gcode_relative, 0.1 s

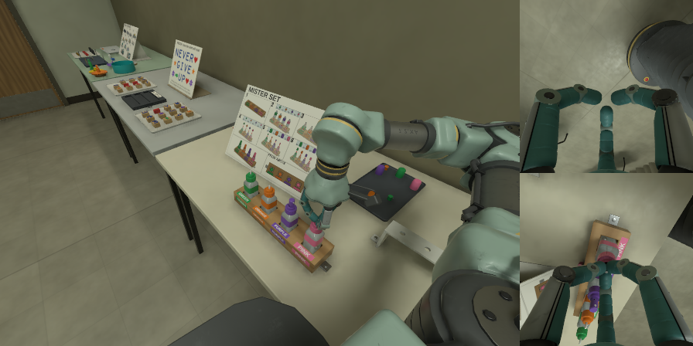R 317 -342 142, -1 -1 -100, 7 100 -1, 2, tips 0 -9 145, 8 4 144, -8 3 144. L 398 287 206, 0 0 -100, -19 -98 0, 15, tips 0 16 132, 14 -8 132, -14 -8 132. Base. Camera 97 -45 571, 66 -40 -64, -52 -86 0

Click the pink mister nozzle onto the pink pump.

T1 G91 G1 X0.0 Y0.0 Z0.0 A0.0 B0.0 C0.0 S0.0
T1 M100 (index) -1.0 -0.5 -0.5
T1 M100 (middle) 1.0 -0.5 -1.0
T2 G91 G1 X0.0 Y0.0 Z0.0 A0.0 B0.0 C0.0 S15.7
